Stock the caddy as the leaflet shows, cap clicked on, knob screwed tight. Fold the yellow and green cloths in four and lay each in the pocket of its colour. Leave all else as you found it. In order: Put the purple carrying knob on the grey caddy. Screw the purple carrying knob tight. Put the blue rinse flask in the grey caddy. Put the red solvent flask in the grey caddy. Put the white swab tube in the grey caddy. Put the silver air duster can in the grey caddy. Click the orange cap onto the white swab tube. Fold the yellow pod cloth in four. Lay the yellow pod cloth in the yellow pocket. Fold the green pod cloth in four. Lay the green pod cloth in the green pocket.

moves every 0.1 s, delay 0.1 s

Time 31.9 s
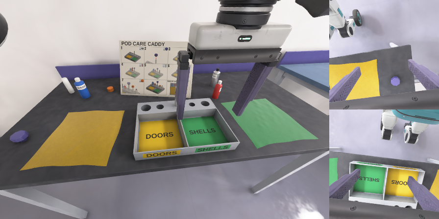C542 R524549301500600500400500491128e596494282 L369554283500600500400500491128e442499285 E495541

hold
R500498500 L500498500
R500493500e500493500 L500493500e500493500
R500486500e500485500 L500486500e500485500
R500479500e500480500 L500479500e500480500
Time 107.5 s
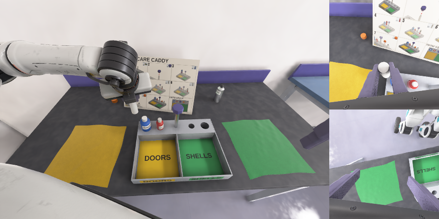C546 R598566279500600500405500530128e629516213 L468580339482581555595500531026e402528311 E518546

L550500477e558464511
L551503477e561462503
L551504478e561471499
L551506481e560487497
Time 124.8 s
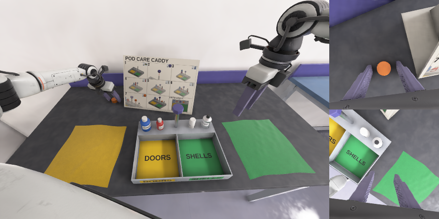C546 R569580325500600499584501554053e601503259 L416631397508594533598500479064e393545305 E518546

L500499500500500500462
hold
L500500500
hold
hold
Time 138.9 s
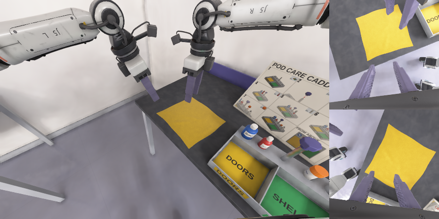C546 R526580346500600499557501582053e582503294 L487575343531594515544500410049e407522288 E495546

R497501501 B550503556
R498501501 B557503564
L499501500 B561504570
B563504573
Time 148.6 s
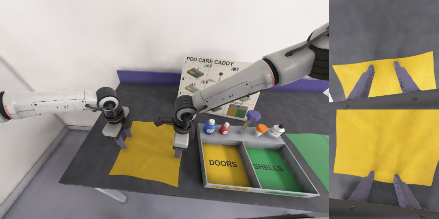C546 R513630311500600500517500599053e575519304 L453630321500600500516500599054e393539282 E495546

R500508500e503512502 L500508499
R500505500 L500505500
hold
hold
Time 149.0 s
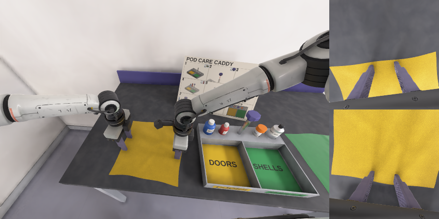C546 R513633311500600500517500599053e575523305 L453633321500600500516500599054e394541283 E495546

R501502500500500500490 L500502500500500500490
R500502500500500500490 L500502500500500500490
R500502500500500500490 L500502500500500500490
hold
R501502500500500500490 L500502500500500500490
R501502500500500500490 L500502500500500500490
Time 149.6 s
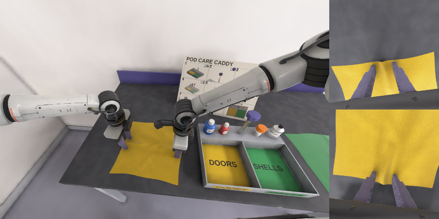C546 R513633311500600500517500599043e575523305 L453633321500600500517500599044e394541283 E495546

R501502500500500500490 L500502500500500500490
R501502501500500500490 L500502499500500500490
R500502501500500500490 L500502500500500500490
R500502500500500500490 L500502500499500500490
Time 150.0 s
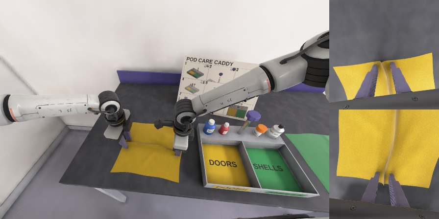C546 R513633311499600500516500599023e576523305 L453633321500600501517500599034e394541283 E495546

L500502500499500500490
R501502500500500500497 L500502500500500500490
L499502499500500500490
hold
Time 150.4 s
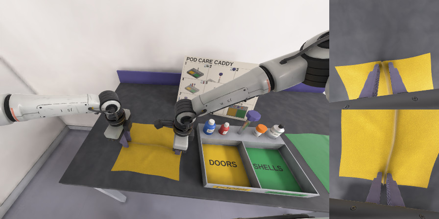C546 R513633311499600500516500599013e576523305 L453633321499600500517500599024e394541283 E495546

hold
hold
L500502500500500500497
hold
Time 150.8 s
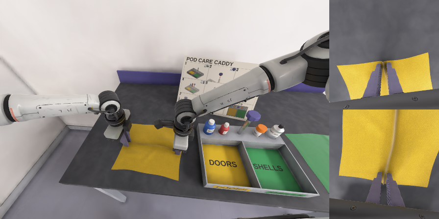C546 R513633311499600500516500599013e576523305 L453633321500600500517500599013e394541283 E495546

R501501500
R501500500 L500500500
R500499500499500500494 L500499500500500500494
R500499500499500500494 L500499500500500499494
R500499500500500500494
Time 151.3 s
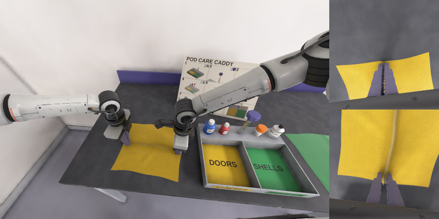C546 R513633311499600500516501599012e576523305 L453633321500600500517500599003e394540282 E495546

L500500499500500500495
R500500500500500500495 L500500500
hold
hold
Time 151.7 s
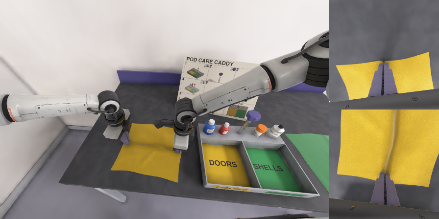C546 R514633311499600500516500599002e576523305 L453633321500600500517500599002e393541282 E495546

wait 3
R502493509503500500500 L502493509502500500500
R503485520505500499500 L503485519505500499500
R505477530508500498500 L505477530507500499500
R506472538510500498500 L506472538510500498500
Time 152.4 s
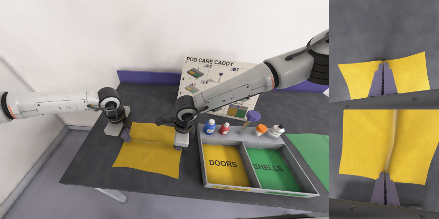C546 R514629315500600504516497599002e577521304 L454629325500600504517496598002e394539283 E495546

R507468542511500498500 L507468542511500498500
R507466543511500498500 L507467543512500498500e508485505
R508466544512500498500 L508466544512500498500
R508466544512500498500e500481493 L507466543512499498500
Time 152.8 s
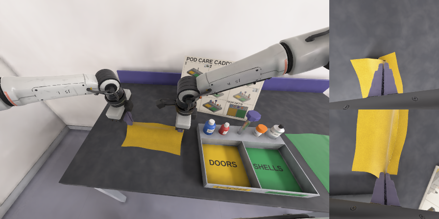C546 R517616332503598519516481597002e579514302 L457616342503598519517481597002e397534284 E495546

R507467543512500497500 L507466543511499498500
R507466542511500497500 L507466543511500498500
R507468540511500498500 L507469539511500498500
R506473535510500499500 L506473534511500499500
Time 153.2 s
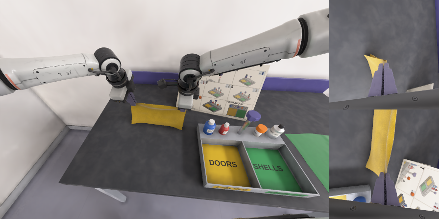C546 R520601351506593535515464592002e578507299 L460601361506594534515465592002e402529287 E495546

R503486520508500499500 L503485520508500499500
R500499504505500499500 L500499503504500499500
R497513487 L497514487
R496523475500500500500 L496524475
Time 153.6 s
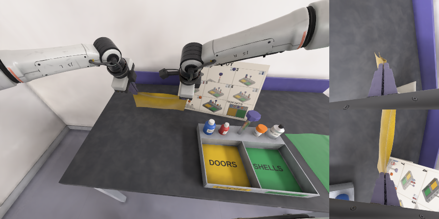C546 R522594361507589546514454587002e578505298 L461594370507589545514455588002e403528287 E495546

R495528467498500500500 L495528467499500500500e482507490
R494529463 L494528463498500500500e482506489
R493527461497500500500 L493527461497500500500e482506488
R493526460497500501500e491505504 L493526460496500500500
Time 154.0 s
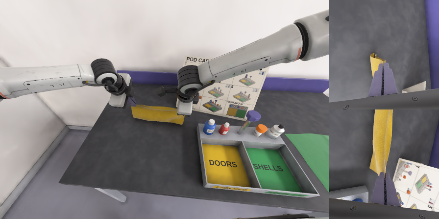C546 R520606347507589545514455588002e577507300 L459605357507589545514455588002e395531283 E495546

R494525460497500501500 L493525460496500501500
R494525460497500500500 L493525460497500501500
R494525460496501500500 L493525460497500501500
R493524459496500501500 L493525460497500501500
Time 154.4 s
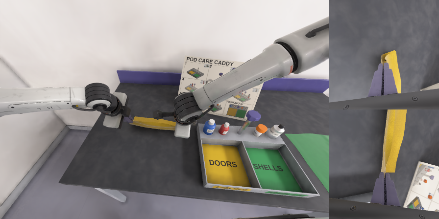C546 R516618328507591540515459590002e571512303 L456618337507591540515459590002e386536277 E495546

R493524460497500501500 L493525460497500500500
R493523462498500500500e480516507 L494523462497500500500e490508490
R494519469498500500500e481513505 L495519469497500501500
R496513478498500500500 L496513478
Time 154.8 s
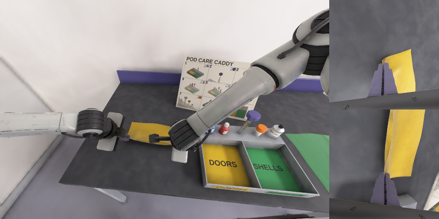C546 R514628311506593537515463592002e563519306 L453628320506593537515463592002e382540272 E495546

R499507488 L498507488498500500500
hold
R500501500 L500500500
hold
